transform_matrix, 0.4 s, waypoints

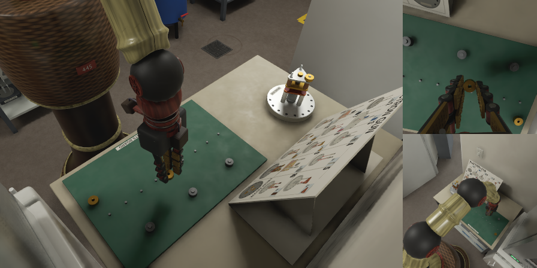R 633 -39 90, 0 -1 -100, 28 -96 1, 22. Base. Camera 935 -236 666, -45 44 -78, 68 73 2
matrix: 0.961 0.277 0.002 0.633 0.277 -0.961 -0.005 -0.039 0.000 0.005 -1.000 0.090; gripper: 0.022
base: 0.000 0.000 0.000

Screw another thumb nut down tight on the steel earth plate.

matrix: 0.626 0.780 -0.005 0.634 0.780 -0.626 0.004 0.047 0.000 -0.007 -1.000 0.109; gripper: 0.000
